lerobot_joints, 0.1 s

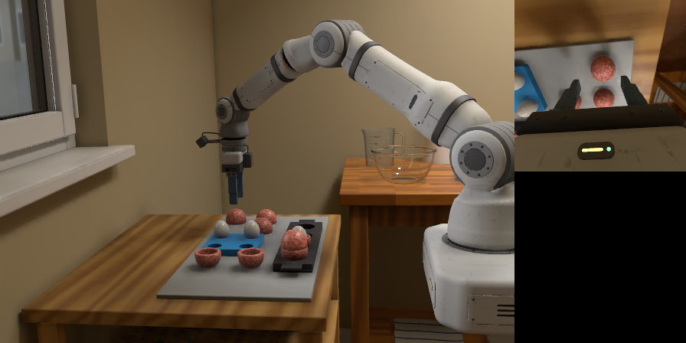R joints 35 53 67 0 60 -36, 620 -390 82, 0 0 -100, 2 -100 0, 68. Torso joints 556. Base. Camera 267 1190 440, 18 -97 -18, -98 -18 -4
{"j1.pos": 34.9, "j2.pos": 52.8, "j3.pos": 67.1, "j4.pos": 0.1, "j5.pos": 59.9, "j6.pos": -35.9, "grip.pos": 62, "t1.pos": 556.1, "forward.pos": 0.0, "left.pos": 0.0, "turn_left.pos": 0.0}

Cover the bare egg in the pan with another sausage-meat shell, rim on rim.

{"j1.pos": 35.0, "j2.pos": 53.8, "j3.pos": 65.7, "j4.pos": 0.0, "j5.pos": 60.1, "j6.pos": -36.0, "grip.pos": 62, "t1.pos": 556.2, "forward.pos": 0.1, "left.pos": 0.0, "turn_left.pos": 0.0}
